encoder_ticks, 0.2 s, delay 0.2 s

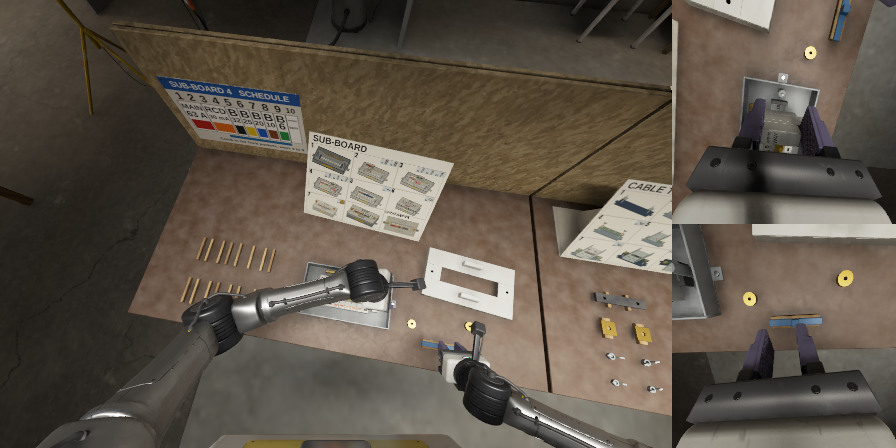R joints -28 62 -46 131 -12 -61 80, 158 -297 126, 38 -2 -92, -6 -100 -1, 30. L joints 27 8 -74 100 38 -76 -23, 294 -132 168, -7 -42 -91, -99 17 0, 44. Torso joints 648. Base. Head 0 69. Camera 216 0 891, 36 0 -93, 0 -100 0
1730,2750,1521,3541,1914,1359,2958,30,2360,2136,1203,3190,2482,1179,1792,44,648,0,0,2048,2048,2831

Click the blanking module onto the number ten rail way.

1697,2745,1542,3533,1901,1342,3020,30,2360,2136,1203,3190,2481,1179,1792,30,648,0,0,2048,2049,2831
